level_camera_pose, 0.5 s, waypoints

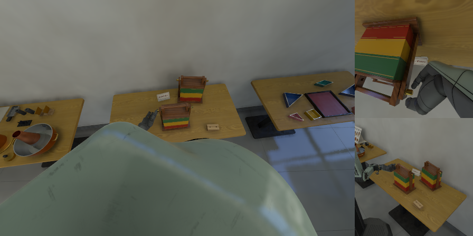R -156 751 443, 54 -51 67, -6 77 64, 17, tips 20 30 149, 21 79 150, 8 54 81, -14 51 71. Head 43 63. Camera 1728, 0 89 46, 100 0 0
R461688361554449567494577564017t500500500i500500500m500500500r500500500 E500500

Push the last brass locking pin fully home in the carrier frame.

R456684356554449567494577564014t499503500i499501499m500498508r501498508
